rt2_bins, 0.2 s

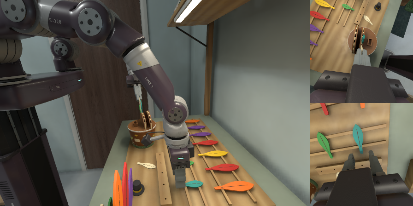R 541 -258 55, 3 0 -100, 0 -100 0, 40. L 415 91 223, 12 -57 -82, -98 -21 0, 2. Base. Camera 474 -621 413, 2 96 -30, 100 -5 -6

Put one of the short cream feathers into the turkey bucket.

0 128 128 125 128 128 128 147 128 128 127 128 128 128 240 128 128 128
